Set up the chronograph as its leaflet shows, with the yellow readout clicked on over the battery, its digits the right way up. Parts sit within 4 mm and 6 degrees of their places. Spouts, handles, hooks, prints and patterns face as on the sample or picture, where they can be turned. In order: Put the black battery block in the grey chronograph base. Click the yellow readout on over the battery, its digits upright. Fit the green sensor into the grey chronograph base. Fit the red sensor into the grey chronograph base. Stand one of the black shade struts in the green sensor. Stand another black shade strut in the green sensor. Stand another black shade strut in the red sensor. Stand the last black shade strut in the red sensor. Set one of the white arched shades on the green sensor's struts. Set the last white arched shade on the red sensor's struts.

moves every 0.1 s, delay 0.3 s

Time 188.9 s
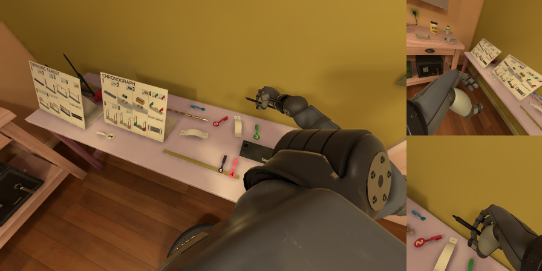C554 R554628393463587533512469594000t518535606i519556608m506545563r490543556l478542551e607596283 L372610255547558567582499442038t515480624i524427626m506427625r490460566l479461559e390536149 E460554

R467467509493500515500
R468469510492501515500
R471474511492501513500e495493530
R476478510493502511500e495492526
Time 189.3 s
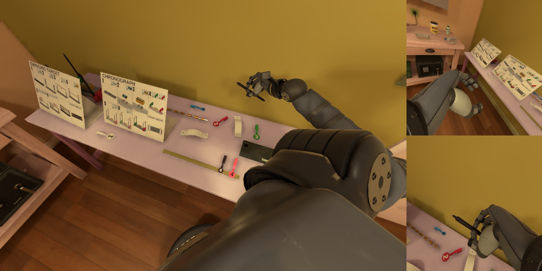C554 R541614395446580527515477596000t518535606i519556608m506545563r490543556l478542551e607594291 L372610255547558567582499443038t515480624i524427626m506427625r490460566l479461559e390536149 E460554

R484485507495502508500e496495518
R490491505497501505500e497497511
R496496503e498499505
R499498501e500499501
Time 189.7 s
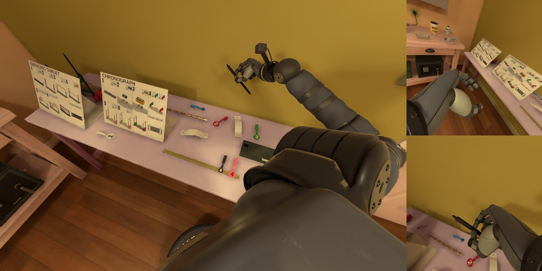C554 R528602399432570520520492598000t518535606i519556608m506545563r490543556l478542551e604591304 L372610255547558567582499443038t515480624i524427626m506427625r490460566l479461559e391536149 E460554

Re501500499
hold
B500500501
B500500510
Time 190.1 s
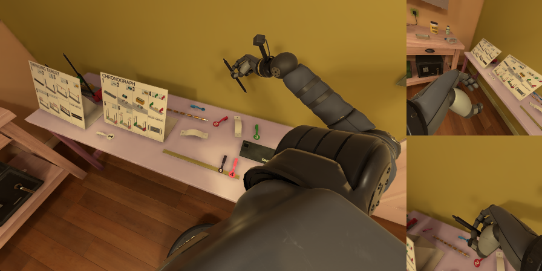C554 R525599401429568518521495598000t518535606i519556608m506545563r490543556l478542551e603590307 L372610255547558567582499443038t515480624i524427626m506427625r490460566l479461559e390536149 E460554

B500500526
R499500500 L500500499 B500500543
R498499499 L499500498 B500500556
R498499499 L499500498 B500500563
B500500564
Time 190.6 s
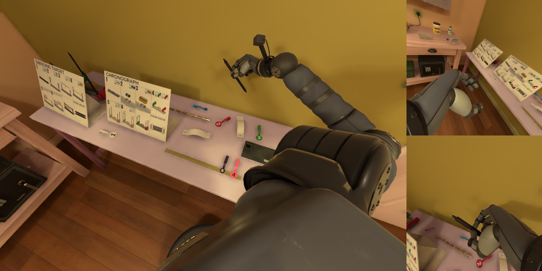C554 R525599401429568518521495598000t518535606i519556608m506545563r490543556l478542551e603590307 L372610255547558567582499442038t515480624i524427626m506427625r490460566l479461559e390536149 E460554

R500500500 B500500559
B500500549
B500500534
R501500500 B500500516
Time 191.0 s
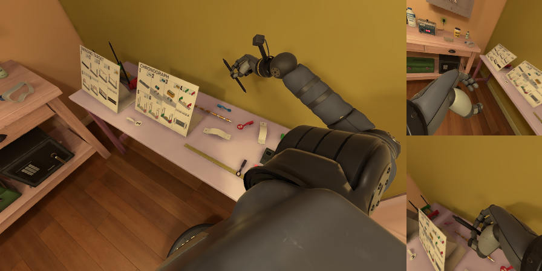C554 R524599401429568518521495598000t518535606i519556608m506545563r490543556l478542551e603590308 L372610254547558567582499442038t515480624i524427626m506427625r490460566l479461559e391536149 E460554

R502500500 L501500502 B502500503
L501500502 B508500499
B515500499
B522500499
